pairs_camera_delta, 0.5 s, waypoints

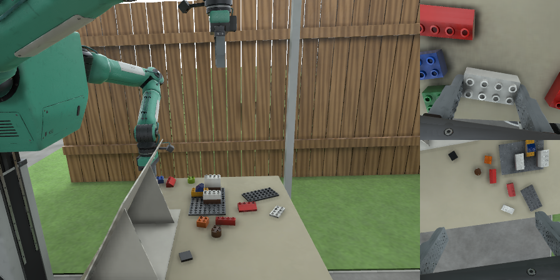R 27 -210 752, 3 96 29, 0 -29 96, 110. L -240 173 1137, 4 96 29, -14 29 -95, 63. Base. Camera 521, -4 -96 -29

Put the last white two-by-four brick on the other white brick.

R: position x=+0 y=+0 z=+0 | L: position x=+70 y=-27 z=-45 rotation rx=-1.1 ry=-26.6 rz=-8.0 grip=-10 | base forward=+0 left=+0 turn_left=+0.0
